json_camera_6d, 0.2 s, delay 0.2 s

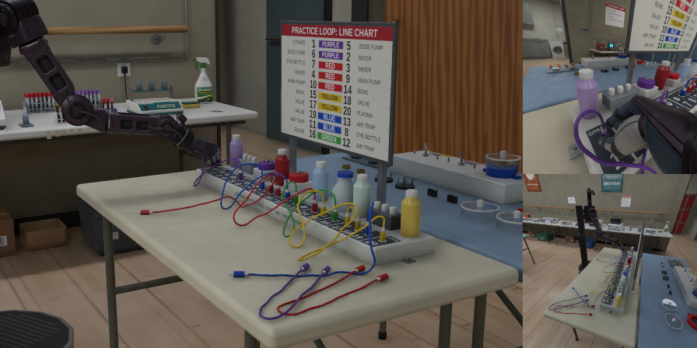R -149 -37 2232, 26 65 72, 93 4 -37, 0, tips 13 30 104, 17 48 106, 5 37 57, -8 34 51, -17 33 47. Base. Camera 526, 0 -97 -22
{"arm": {"position": [-0.149, -0.037, 2.232], "rotation": [0.275, -0.760, 0.589, 0.926, 0.045, -0.375], "gripper": 0.000, "thumb": [0.013, 0.030, 0.104], "index": [0.017, 0.048, 0.106], "middle": [0.005, 0.037, 0.057], "ring": [-0.008, 0.034, 0.051], "little": [-0.017, 0.033, 0.047]}, "base": [0.000, 0.000, 0.000]}

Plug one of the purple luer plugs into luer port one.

{"arm": {"position": [-0.148, -0.037, 2.232], "rotation": [0.274, -0.761, 0.588, 0.926, 0.043, -0.375], "gripper": 0.000, "thumb": [0.016, 0.050, 0.096], "index": [0.017, 0.027, 0.096], "middle": [0.005, 0.037, 0.055], "ring": [-0.008, 0.034, 0.049], "little": [-0.018, 0.034, 0.044]}, "base": [0.000, 0.000, 0.000]}
